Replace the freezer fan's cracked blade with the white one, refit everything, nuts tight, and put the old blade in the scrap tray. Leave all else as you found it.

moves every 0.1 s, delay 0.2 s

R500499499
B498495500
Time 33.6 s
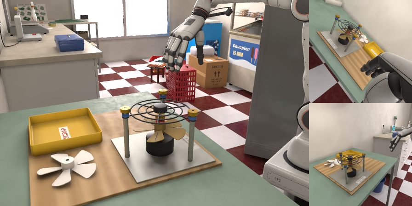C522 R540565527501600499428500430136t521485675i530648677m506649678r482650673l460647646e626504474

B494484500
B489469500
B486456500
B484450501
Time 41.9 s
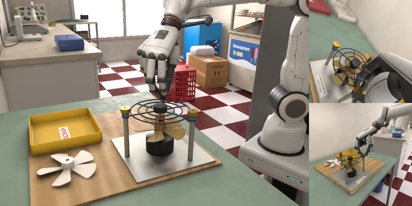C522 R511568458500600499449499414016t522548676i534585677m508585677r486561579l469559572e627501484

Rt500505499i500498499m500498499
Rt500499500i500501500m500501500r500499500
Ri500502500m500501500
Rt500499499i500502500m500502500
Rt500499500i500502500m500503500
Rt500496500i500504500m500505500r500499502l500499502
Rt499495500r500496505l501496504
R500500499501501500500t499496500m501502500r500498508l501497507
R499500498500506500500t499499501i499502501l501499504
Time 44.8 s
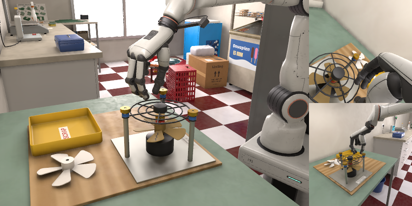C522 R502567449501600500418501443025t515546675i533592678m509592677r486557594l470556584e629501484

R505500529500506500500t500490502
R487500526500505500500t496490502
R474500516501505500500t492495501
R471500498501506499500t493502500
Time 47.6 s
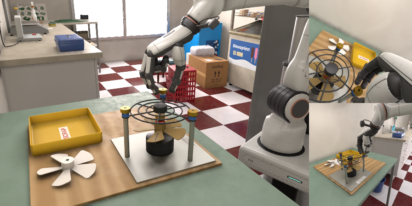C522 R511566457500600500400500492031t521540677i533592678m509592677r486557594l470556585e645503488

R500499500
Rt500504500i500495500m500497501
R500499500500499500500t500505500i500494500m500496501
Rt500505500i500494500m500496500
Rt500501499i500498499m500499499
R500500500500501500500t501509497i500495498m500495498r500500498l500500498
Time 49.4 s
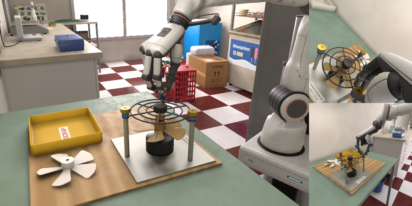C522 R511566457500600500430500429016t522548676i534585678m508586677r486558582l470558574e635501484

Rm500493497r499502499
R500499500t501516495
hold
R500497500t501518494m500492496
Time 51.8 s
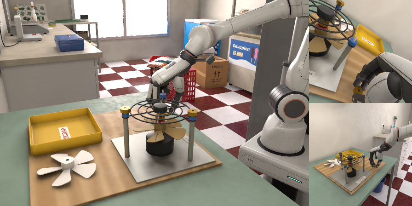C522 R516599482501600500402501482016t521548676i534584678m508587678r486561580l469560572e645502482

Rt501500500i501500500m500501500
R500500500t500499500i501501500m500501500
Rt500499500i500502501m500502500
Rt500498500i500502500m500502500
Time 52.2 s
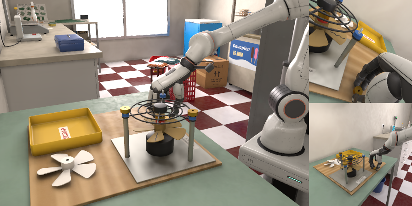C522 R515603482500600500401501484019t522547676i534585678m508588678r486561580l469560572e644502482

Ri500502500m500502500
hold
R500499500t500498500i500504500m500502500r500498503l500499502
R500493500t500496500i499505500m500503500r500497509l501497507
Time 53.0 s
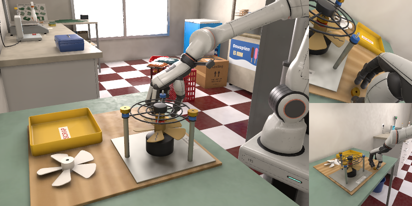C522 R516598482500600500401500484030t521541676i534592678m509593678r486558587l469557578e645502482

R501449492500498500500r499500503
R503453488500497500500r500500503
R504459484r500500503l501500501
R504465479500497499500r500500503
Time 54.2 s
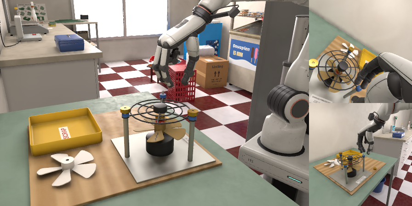C522 R522559452500600501404500473030t521541676i534592678m509592678r486558594l470556585e653505489

R514497441499497499500
R512501447498497500500
R510507458498497500500
R506511474
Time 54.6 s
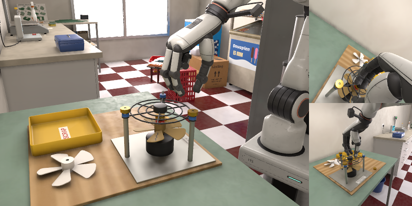C522 R527557426500600501405500469030t521541676i534592678m509592678r486558594l470556585e646503495

R502512488499499499500
R501508497499499499500
hold
hold
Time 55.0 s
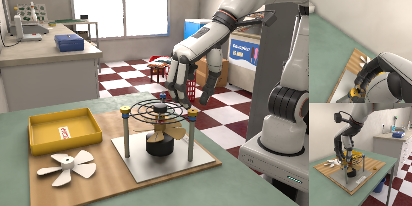C522 R530561416500600501406501467030t521541676i534592678m509592678r486558594l470556585e641502495

hold
R499506500
R499511500
R499514500
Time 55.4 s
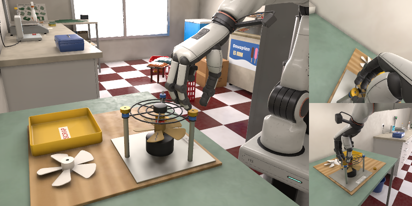C522 R530562416500600500406500467030t521541676i534592678m509592678r486558594l470556585e642502495

R500512500t500501501i500497500m500497500
R500508501t500507501i500495500m500495500
R500503501t500509500i500495500m500495500
Rt500506500i500495500m500495500
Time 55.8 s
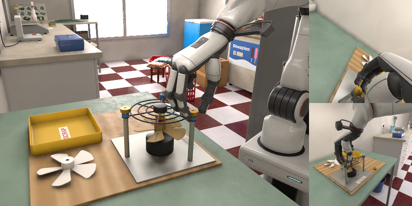C522 R530567416501600500406501467028t521541677i534591678m509590678r486558594l470556585e641502494

Rt500500499i500495500m501500500
Rt501510497i499497499m500496498r500500499l500500499
R500500500500498500500t502526491i498491496m499489494r500500496l500500497
R500500500500489500500t504539485i497484494m499483492l501500496
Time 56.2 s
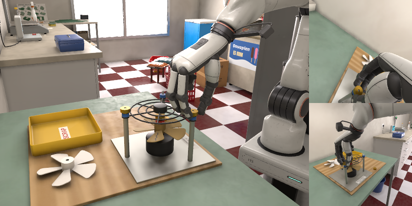C522 R529567416500600500406500467021t521545677i534586679m509588678r486558594l470556585e642502494

R500500501500479500500t504541483i497482493m499482492r500500496l501501496
R499499501500474500500t504542482i497481493m499480491r500500496l501501496
R499499501499473500500r500500496
R499499501499473500500t504540483i497482493m500481491r500501496l500501497
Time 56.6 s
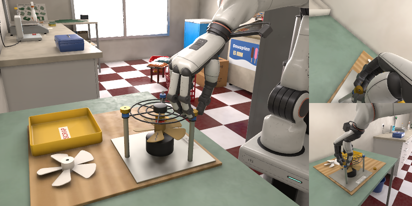C522 R530568416500600501415501448016t522548676i533585677m508587677r486557589l470556580e642502494

R499499501499473500500t503538484i497483494m500482492r500501496l500501497
R499499501499472500500t503536485i497485494m500483492r500501496l500501497
R499499500499470500500t503535486m499484493r499501496l500501497
R499499500499471499500t502534487i498486495l500501497
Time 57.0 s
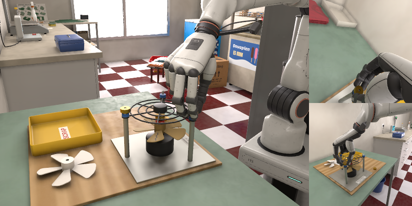C522 R530568416500600500442500418016t522548676i533585677m509586677r486558584l470558576e640502490

R499499500500480499500t502533487r499502498
Rr500502498
Rm499485493
Rr500501499
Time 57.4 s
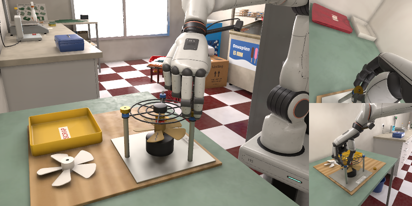C522 R529568416500600500473500404017t522548676i534585677m509586677r486560580l469559573e631501485

Rt502526491i498489496m500488495
Rt500510497i499496499m500495498
Rt500499500i500501500m500501500r500499500
Rt500499500m500501500
Rt500499500i500502500m500502500
Rt500499500i500502500m500502500r500501500
Rt500496499i500505500m500504500r500500501l500499501
Rt500496499r500500505l500499504
Rt499497500r500499505l500498504
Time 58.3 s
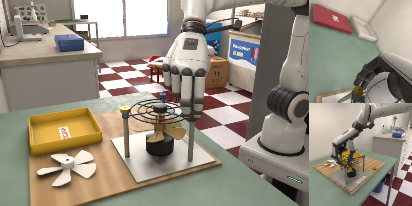C522 R529567416500600500473500404023t522544677i534587678m509589678r486560580l469559573e630501485

Rr500498510l501498508
Rr500498507
R499499498t500501500r500499507l500500504
R497498496l500500503
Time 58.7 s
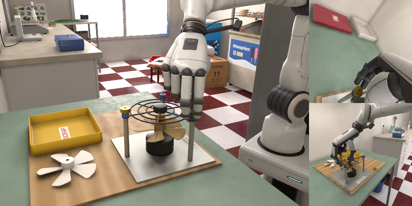C522 R529568416500600500473500404030t521540676i534591678m509592678r486558586l469556578e630501485

R488499493500502500500
R478499490500505500500
R480499481499506500500i500501500l501500501
R492499473499506500500t500506499
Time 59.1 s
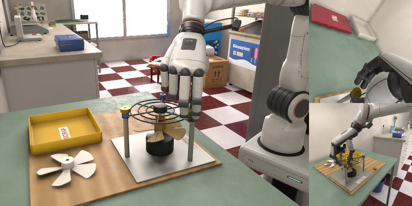C522 R527567415501600500472500404033t522537677i534591678m509592678r486557593l469556583e628501484

R509499475500507501500t502506499
R522499485500507501500t504505499
R527499502499507501500t505502500
R522499517499507501500
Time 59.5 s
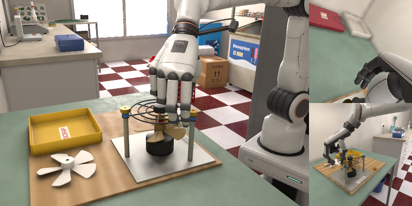C522 R522567406501600501463501407029t518542676i534592678m509592678r486557593l470556584e623501482

R508499526499506501500t502497501
R493499529500506500500t499494501
R479500519500506499500t496493501
R470500505501506500500t492494501
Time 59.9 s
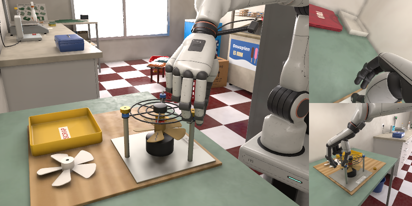C522 R531567410500600500454500411024t526547675i534592678m509592678r486557593l470556584e635501487

R473500488501506500500t492501500
R484500476500507500500t494506499
R502499474500507501500t499508499
R517499480500506501500t503508499
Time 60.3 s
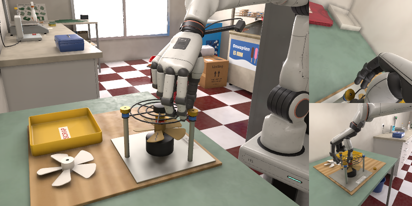C522 R521567413501600500446501416038t520533678i534592678m509592678r486557593l470556584e629501485

R526499495499506501500t506505500
R526500511499507501500t507500501
R515500524500507500500t505495501
R501500530500506500500t501490502
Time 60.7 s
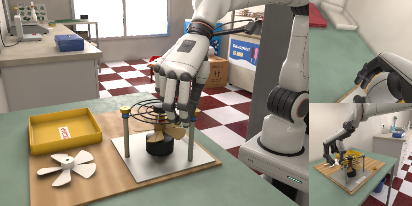C522 R525567405501600500439501421023t518548675i534592678m509592678r486557593l470556584e631501486

R484500524500506500500t497489502
R472499513501507500500t492492501
R471500495501507500500t491499500
R479500480501506500500t494505499
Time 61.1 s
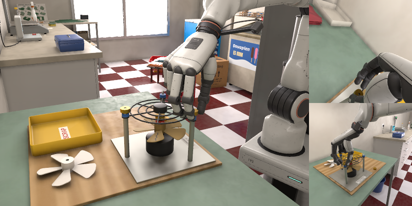C522 R527567415500600499431499428033t528538677i534592678m509592678r486557593l470556584e639502490

R495499474500506501500t499508499
R511499476500506501500t503509499
R524499489500506501500t507506499
R528500505500507500500t507500500
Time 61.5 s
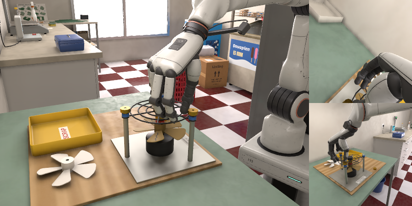C522 R518567410501600500424501435034t514537677i534592678m509592678r486557593l470556584e631501486

R521500520499507500500t506495501
R508500529500507500500t501490503
R490500527500506500500t497490502
R475500518501506500500t492492501
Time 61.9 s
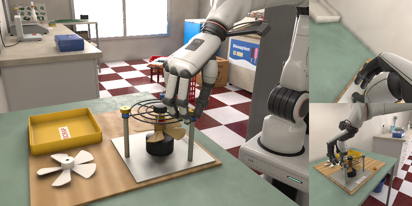C522 R528567410500600500418500442022t526549675i534592678m509592678r486557593l470556584e638502491

R471500501501506500500t492500500
R475499486500506500500t495505499
R490499477500506500500t499508499
R505500475500507501500t503509499
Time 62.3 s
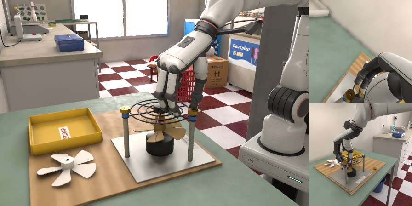C522 R521567417501600500413500450039t520532678i534592678m509592678r486557593l470556584e637501489

R520500484500507501500t506504500
R528499498500507501500t505500501
R524499515500507500500t503496501
R515500526500506500500t500495501
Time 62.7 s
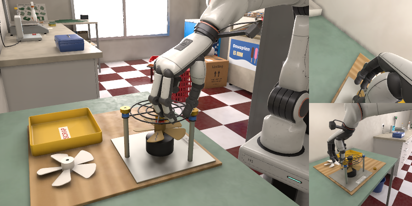C522 R521567408500600500409500459025t520546676i534592678m509592678r486557593l470556584e633501488

R508500522t497495501
R505499510t496498500
R503499502501500499500t497499500
Rt499501499
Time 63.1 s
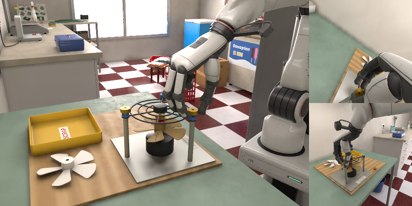C522 R529566415500600499406499467031t523540677i534592678m509592678r486557593l470556584e641502494

hold
hold
R500500500500499500500t500502500i500499500m500498500
Rt500504500i500496500m500496500
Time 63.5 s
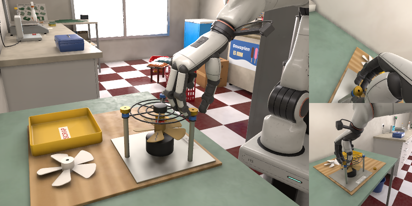C522 R529566416500600500406500467030t521541676i534592678m509592678r486557593l470556584e642502494

Rm500496500
R500499501500501500500t500504500i500496500m500495500
Rt500503500i500496500
R500499500500499500500t499500500i500500501m501500500
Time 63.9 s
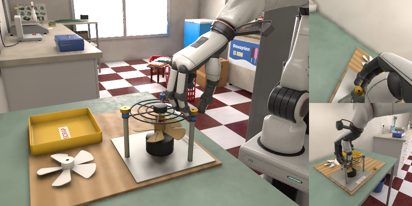C522 R529566416500600500406500466023t522544676i534589678m509588678r486557593l470556584e641502494

R500500500500489500500t501510497i499497499m500495498r500500498l500500499
R500500501500478500500t502519494i498493497m500491496r500500496l500500496
R500499502500473500500t502520494i498492497m499490496l501501496
R500499501499474500500t502521493i498491497m499489495r499500496l501501496
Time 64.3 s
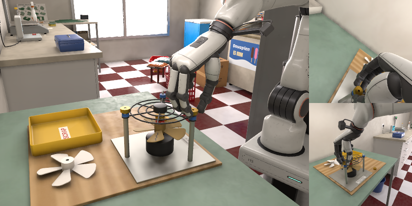C522 R529566416501600501410501456019t522546676i534586678m509587678r486557592l470556584e642502494

R499499501499474500500t502523492i498490496m499488494r499500496l501501497
R499499501499473500500t502527490i498488496m500486494r500500496l500501497
R499498501499471500500t502528490i498487496m500485494r500501496l500501497
R499499501499469499500i498487496r500501496l500501497
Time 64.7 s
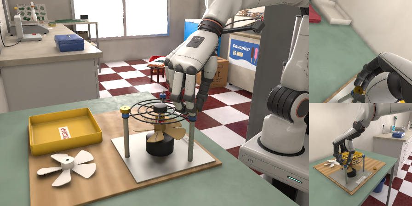C522 R529566416500600501434501424016t523548676i533586677m508586677r486557587l470557578e641502491

R499499500499469499500t501527490r500501496l500501497
R500499500500467499500t501525491i498488496m499486494r500501496l500501497
R500499501500464499500t500523492i498489497m499488495l500501497
R499499501500463499500t500522493i499491497m500489495r499502498
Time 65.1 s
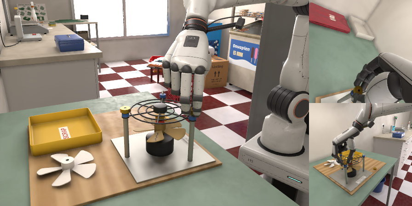C522 R529566416500600500475500403016t523548676i533585677m509585677r486558582l469559574e632501486

R499500500500467498500t500520493
R500500500500475498500t499519494i499492497m500490496r499502499
R500500500500487498500t499518494m499491496
Ri498493498
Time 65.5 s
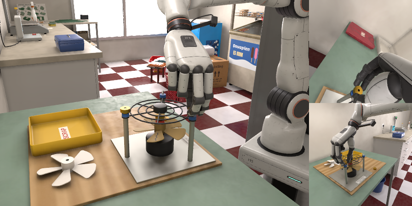C522 R529566416500600499526499403016t523548676i534585677m509586677r486560580l469560572e616502480

R501499501501500499500t499517494m500491496
hold
Rt499515495i499493498m500491496
Rt499512497i499495499m500493497
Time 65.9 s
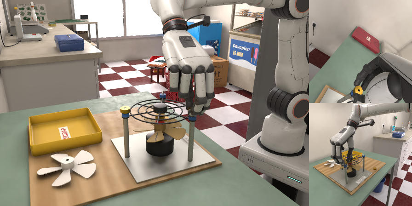C522 R529566416501600499533499406017t522548676i533586677m508586678r485561579l469560572e611503479

Rm500492497
Ri499495498
R501499501m500493497
hold
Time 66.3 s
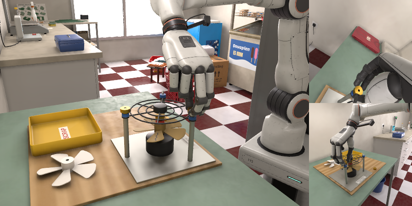C522 R529566416501600500532499405017t521547676i533586678m509586678r485561579l469560572e611503478

Rt500512496i499497499
hold
hold
R501497500t500513496i499495498m500492496
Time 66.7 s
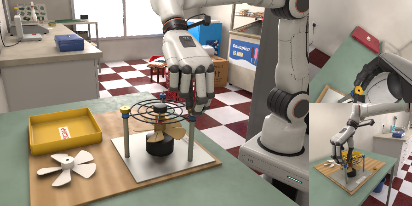C522 R529566416501600500532500405018t521547676i533586677m509586678r485561579l469560572e612503479

R501495500t500515496i499494498m500491496
R501491501
R500489501t500517495i499493498m499490496
R497489499500502500500t500516495i499494498
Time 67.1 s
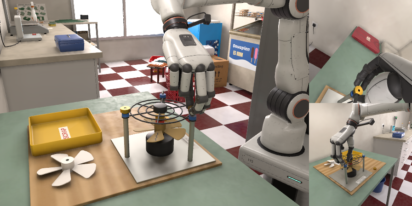C522 R529564416501600500532500405017t521548676i533586677m509586677r485561579l469560572e612502479

R492493496500504500500
R481497491500507500500t500515495m500491496
R469501485500509500500
R458505480500510500500t501519494i499493498m500489496
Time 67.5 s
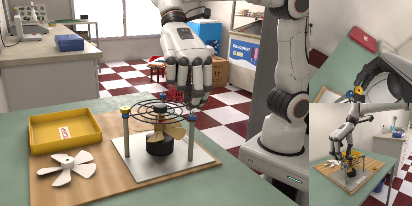C522 R527561415501600500528500404017t521548676i534586677m508586677r485561579l469560572e611503478

R451509477499511501500t501522493i499491498m500488495
R450511476499512501500t501523492i498490497m500487494
R453511477499513501500t501521492i498491497
R458511479499514502500t501520493m499488495
